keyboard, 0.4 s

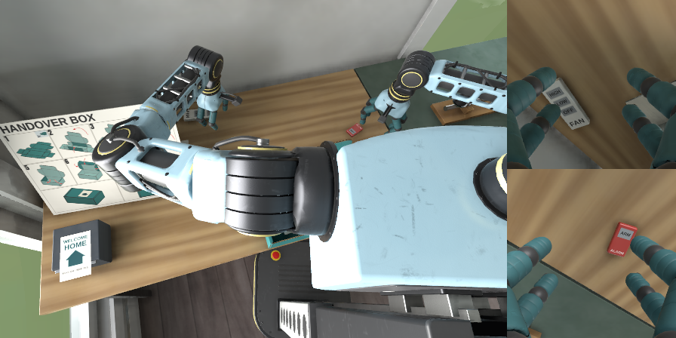R 399 704 488, 2 100 1, -81 1 58, 64, tips 19 -40 131, 19 40 131, -19 40 131, -19 -40 131. L -107 710 516, -1 100 5, -36 5 -93, 57, tips 19 37 131, 19 -37 131, -19 -37 131, -19 37 131. Base. Camera 1607, 2 91 42, 100 -2 0

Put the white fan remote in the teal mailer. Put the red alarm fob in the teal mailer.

R> a35 f5 w13 e9 L> a13 f10 w35 i1 q18
